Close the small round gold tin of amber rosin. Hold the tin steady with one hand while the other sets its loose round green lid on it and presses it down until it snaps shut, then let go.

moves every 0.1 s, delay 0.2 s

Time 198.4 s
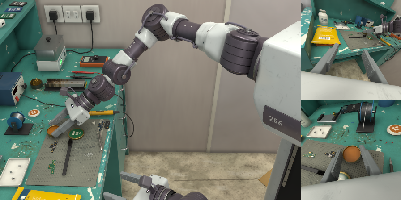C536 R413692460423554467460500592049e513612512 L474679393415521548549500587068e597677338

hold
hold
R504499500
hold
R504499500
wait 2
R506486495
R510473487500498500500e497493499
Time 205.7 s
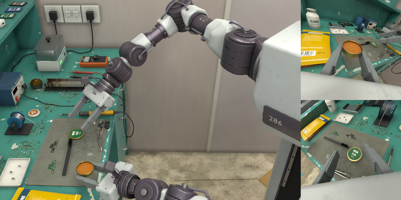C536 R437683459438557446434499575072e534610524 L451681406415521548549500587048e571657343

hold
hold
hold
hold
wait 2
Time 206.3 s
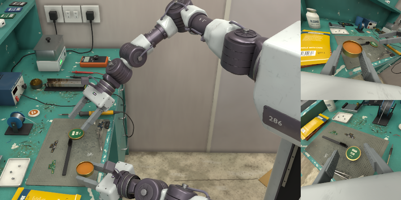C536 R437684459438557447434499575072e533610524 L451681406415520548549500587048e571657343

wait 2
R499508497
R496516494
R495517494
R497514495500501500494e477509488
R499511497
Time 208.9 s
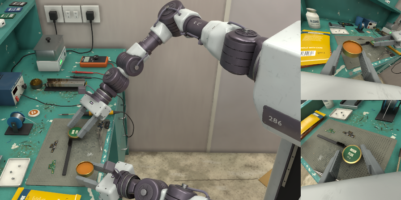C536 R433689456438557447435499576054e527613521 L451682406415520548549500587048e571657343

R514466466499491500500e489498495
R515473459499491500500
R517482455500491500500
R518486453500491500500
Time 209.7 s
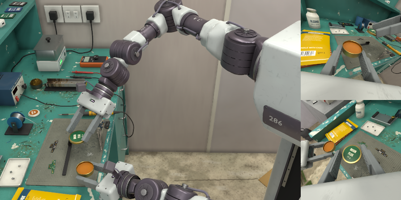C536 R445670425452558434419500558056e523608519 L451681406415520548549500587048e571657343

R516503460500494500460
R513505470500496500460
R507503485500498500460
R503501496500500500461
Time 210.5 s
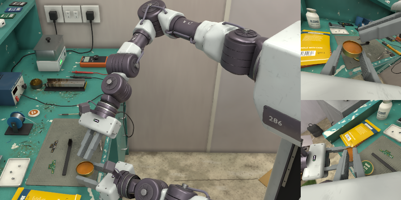C536 R452671404460558429413500549008e509607510 L451681406415520548549500587048e571657343

R501500505500500500540 L503499495
R501501515500500500540 L502499487
R500505524500500500540 L502499483
R499511529500500500540 L502500484
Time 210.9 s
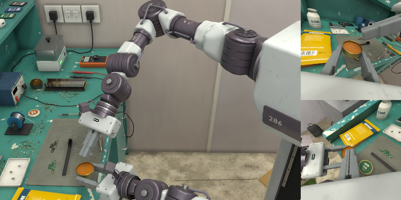C536 R452671406460558429413500549001e510608510 L452681405415521548549500587048e572657342

R499517527500500500540 L502500488
R500521521500499500540
R500521513499499500540
R501519506500500500533
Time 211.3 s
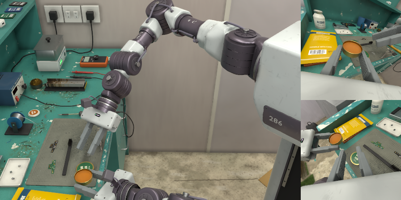C536 R451677417460558429413500549035e516608515 L451681399415520548549500587048e572656338

R502512502
R502505501
hold
hold
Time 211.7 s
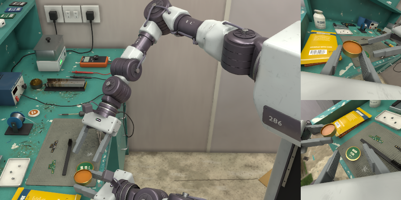C536 R450684420460558429413500549071e515608514 L451681399415520548549500587048e572656338

hold
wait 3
R499508496
R497515492
R497518492
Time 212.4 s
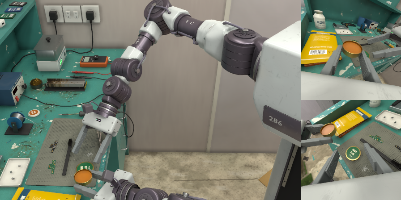C536 R450684420460558429413500549072e515608514 L451681399415520548549500587048e572656338

R498516494500500500494
R500512497
R501508497
R501504499
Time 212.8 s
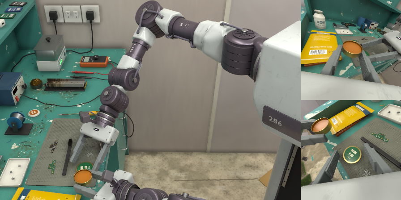C536 R448691417461558429412500548071e508608509 L451681399415520548549500587048e572656338

hold
hold
R502500500500500500460
R502500500500500500460
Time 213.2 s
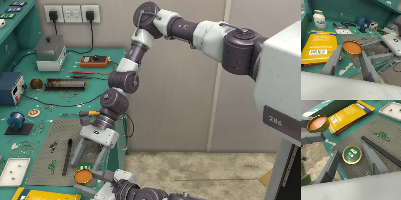C536 R448693416460558429413500548066e506608507 L451681399415520548549500587048e573656338

R502500500500500500460
R502500500500500500460
R502500500500500500490
R502500500500500500490
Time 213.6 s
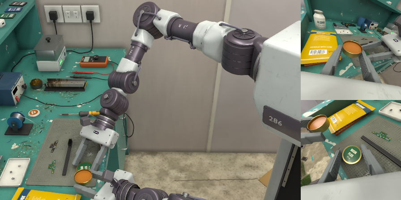C536 R448693416460558428412500548055e506608507 L451681399415520548549500587048e572656338

R502499500500500500490
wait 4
R502486500
R502470498
R503458492
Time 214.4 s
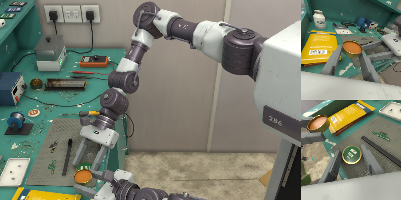C536 R448693416461558428412500548055e506608507 L451681399415520548549500587048e572656338

R504455485
R506460473
R508471463
R508486460
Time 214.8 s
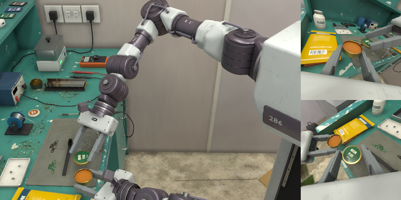C536 R449675412460557429413500549055e512607512 L451681399415520548549500587048e573656338

R508499464
R507508476
R506511487
R503508495
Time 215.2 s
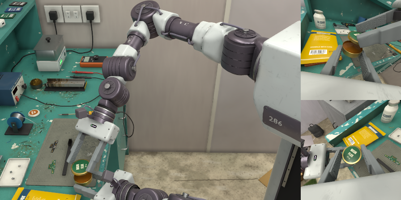C536 R452671396461558428412500548055e504606505 L451681399415520548549500587048e572656338

hold
R502500500
hold
hold
R502502500
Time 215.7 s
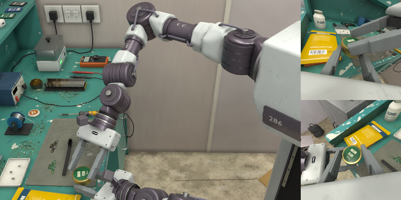C536 R453673394461558428412500548055e501607502 L451681399415520548549500587048e572656338

R502503500
R502504500
R502504500
R502505500
R502505500
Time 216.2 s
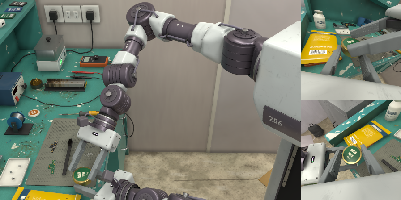C536 R453674394461557428412500548055e500607501 L451681399415520548549500587048e573656338

R502507500
R502508500
R502510501
R502511501
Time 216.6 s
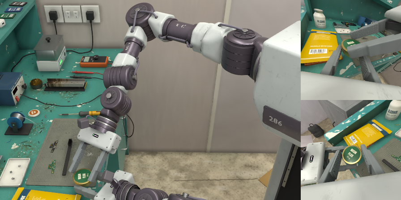C536 R453676394460557428412500548055e500607501 L451682399415521548549500587048e572656338

hold
R502508501
R503504501
R503501501
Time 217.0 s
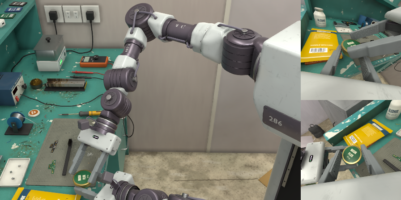C536 R453677393460556427412500548055e500607501 L451683398415522547549500587048e572656338

R503499500
R502498500
hold
hold
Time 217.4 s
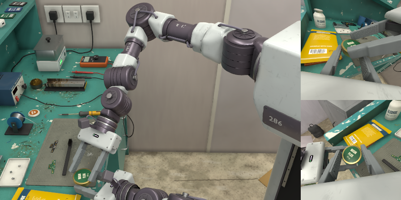C536 R453676394460557428413500548055e500607501 L451682399415521548549500587048e572656338

hold
R503501499
R503500499
hold
R502500499
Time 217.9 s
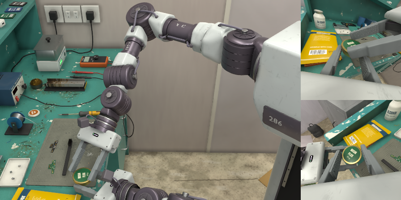C536 R453675394460557428413499548055e500607501 L451681399415521548549500587048e572656338

hold
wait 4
L502500500500500501518
hold
hold
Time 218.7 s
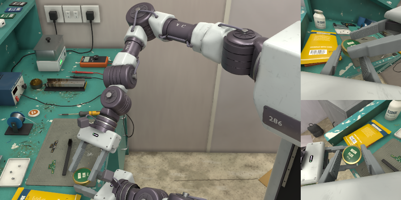C536 R453675394460557429412500548055e500607501 L451681399415521548549500587048e572656338

L503500500500500500500
hold
hold
L510499495
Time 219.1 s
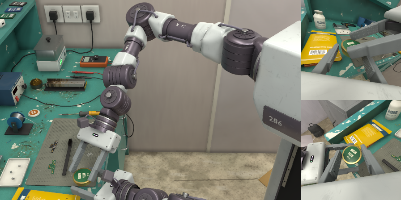C536 R453675394461558428412500548055e500607501 L451681399415520548549500587066e572656338

L525499487
L538497479
L545495475
R498499507500502500500 L544492476
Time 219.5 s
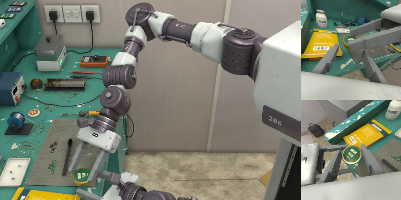C536 R453675394461557428412500548055e500607501 L458681395415521548549500587066e576658333

R490498520500504500500 L542489477
R482498533500507500500 L536487481
R475498543500512500500 L529488485
R473498547500516501500 L519491491
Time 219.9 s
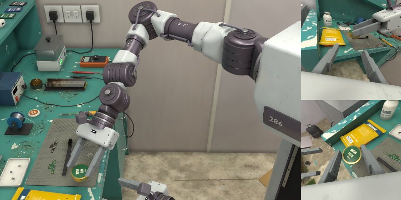C536 R449675399458558430414500552055e502607503 L476677385414521547548500587066e591661317

R472499549500517501500
R472500549500517500500
R471501549500517500500e506502504
R472503549500517500500e502503502 L502500500
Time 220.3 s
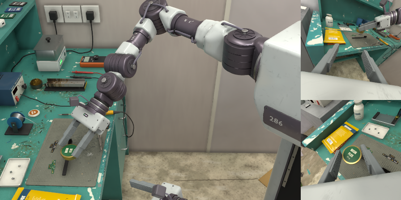C536 R437674420443557441428500570055e510606511 L482674382415520548549500587066e598660311

R473503550500517500500e499502499
R475507549500516500500e495502496
R476510546500515501500e490501493
R479514540501512501500e487503490
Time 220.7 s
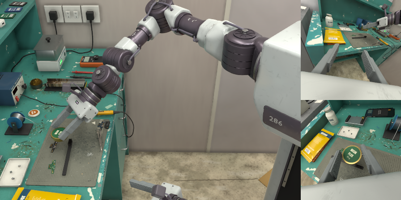C536 R424676441430557457448500585055e516606515 L482674382415520548549500587066e598660311

R484517531e483503488
R488519522
R495522514
R499519507
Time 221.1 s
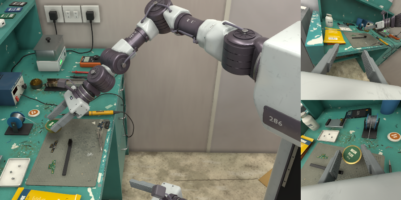C536 R415682457425557467459499591055e515607514 L482674382415520548549500587066e598660311

R501514503
R502508500
hold
R502501500
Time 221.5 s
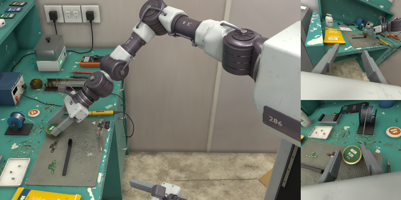C536 R413690460425557467459499591055e512607512 L482674382415520548549500587066e598660311

R502500500
hold
R502500500500500500517
hold
hold
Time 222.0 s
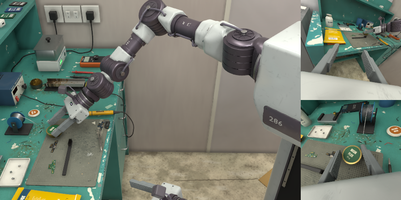C536 R413690460425557467459499591055e511607511 L482674382415520548549500587066e598660311

hold
hold
hold
R503493500
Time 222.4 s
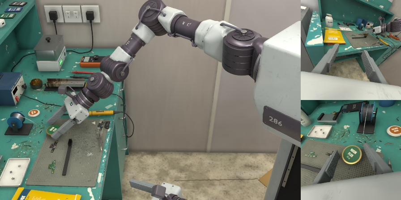C536 R413690460425557467459499591072e511607511 L482674382415520548549500587066e598660311

R505481501
R511471504
R519464508
R525465510
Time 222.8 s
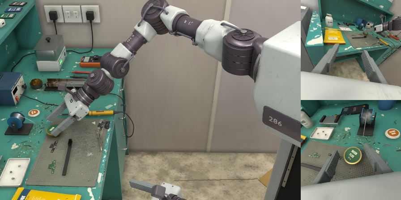C536 R414685460425557467459499591072e513606513 L482674382415520548549500587066e598660311

R528470511
R527477510
R523483509e514500507
R516490506
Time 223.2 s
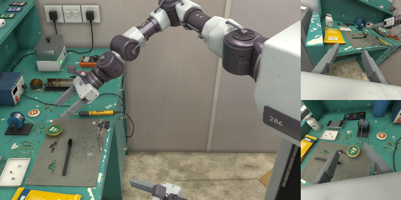C536 R424671464425557467459499591072e527603521 L482674382415520548549500587066e598660311

R508496502
R503500500
hold
hold
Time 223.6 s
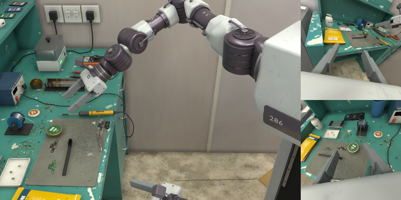C536 R429668467425557467459499591072e535602525 L482674382415520548549500587066e598660311

hold
hold
hold
hold
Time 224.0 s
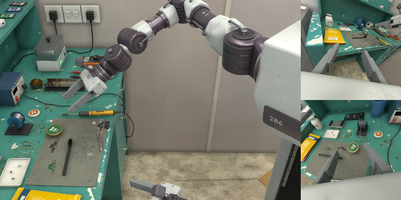C536 R429668467425557467459499591072e535602525 L482674382415520548549500587066e598660311

hold
hold
hold
hold
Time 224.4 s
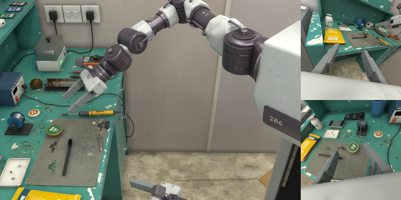C536 R429668467425557467459499591072e535602525 L482674382415520548549500587066e598660311

done
